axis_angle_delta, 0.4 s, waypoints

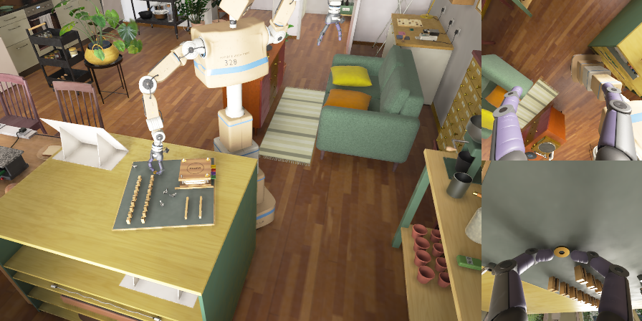R 225 -630 9, 12 -28 -95, 92 39 0, 24, tips 0 -20 130, 0 21 130. L 339 423 615, 0 0 -100, 0 -100 0, 126, tips 0 75 146, 0 -74 147. Base. Camera 1720 -840 1241, -69 35 -63, 46 89 -1

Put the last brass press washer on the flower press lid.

right position: 0.0 0.0 -0.1; gripper: 1.4; thumb: 0.0 0.4 0.0; index: 0.0 -0.7 0.0
left position: 0.0 0.0 0.0
base: 0.0 0.0 0.0
